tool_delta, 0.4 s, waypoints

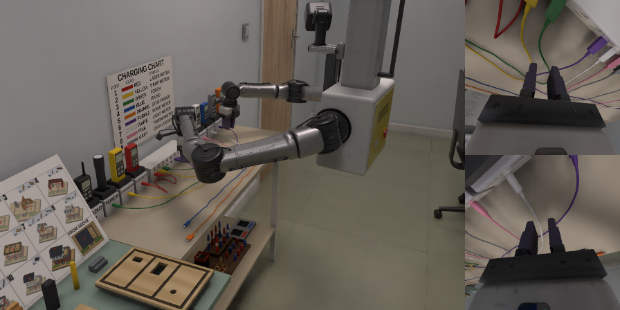R -20 695 1896, -6 100 4, 67 1 75, 22. L -184 692 1520, -2 100 -1, 5 1 100, 22. Base. Camera 768, 0 41 91, 100 0 0

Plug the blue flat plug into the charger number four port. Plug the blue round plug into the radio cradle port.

R445533497498497550500 L480389504503501454500 B500500500
